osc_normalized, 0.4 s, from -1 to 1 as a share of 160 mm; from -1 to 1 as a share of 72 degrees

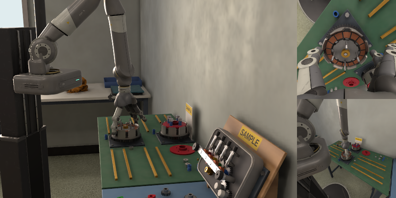R 366 199 80, 1 1 -100, 30 95 1, 149, tips 0 -87 176, 30 119 162, 0 85 178, -30 120 161. Base. Camera 1012 -1365 594, -31 93 -22, 95 32 -1

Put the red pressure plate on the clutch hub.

[0.000, -0.004, 0.165, -0.002, 0.004, 0.006, -0.96, 0.000, 0.000, 0.000, 0.000, 0.019, -0.011, 0.000, 0.000, 0.000, 0.000, 0.009, -0.005, 0.000, 0.000, 0.000]
